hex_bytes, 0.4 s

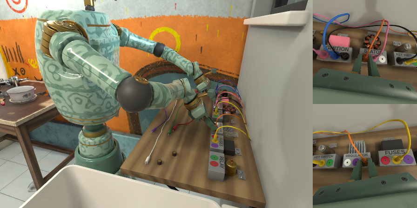R 237 388 656, 66 74 -10, -15 0 -99, 18. L 327 383 940, 61 74 -27, -41 0 -91, 18. Base. Camera 433, 0 40 92, 100 0 0

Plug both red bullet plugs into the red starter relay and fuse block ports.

80280767B7F57B27A9D717F97E55F080D79D8CBD71800800800
